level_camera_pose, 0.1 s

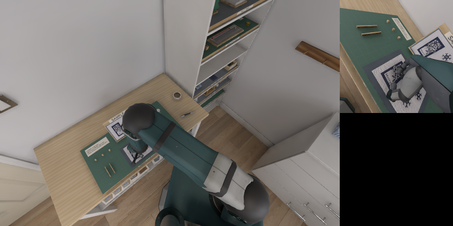R -203 936 246, 20 97 -13, -82 24 53, 18, tips 17 24 107, 17 70 107, 6 44 74. Base. Camera 971, 0 86 50, 100 0 0
R449734312520597487418524553018t500500500i500500500m500500500 B500500500

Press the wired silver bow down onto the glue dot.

R450734312520597487419524553018t500500499m500500499
